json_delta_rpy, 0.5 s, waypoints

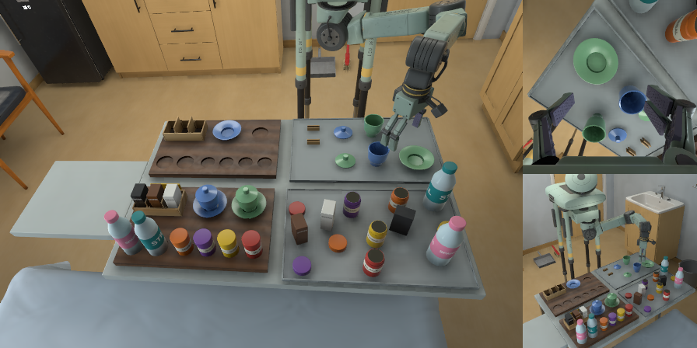R 691 206 111, 0 -1 -100, 76 -65 0, 108. Base. Camera 1445 16 804, -63 -19 -76, -18 98 -10

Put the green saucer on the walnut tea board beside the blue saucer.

{"arm": {"position": {"x": 6.6, "y": 52.7, "z": -48.6}, "rotation": {"roll": 0.5, "pitch": -0.3, "yaw": 0.5}}, "base": {"forward": -0.1, "left": 0.1, "turn_left": 0.0}}
